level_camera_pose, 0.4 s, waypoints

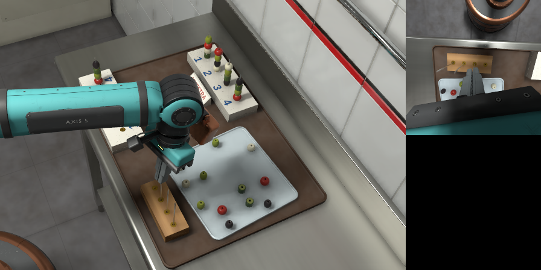R -39 997 651, -16 98 -14, -67 0 74, 1. Camera 1132, 4 79 61, 100 -5 0
R490749413484598486433500574001

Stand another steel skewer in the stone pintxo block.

R485740423484598486433500574000
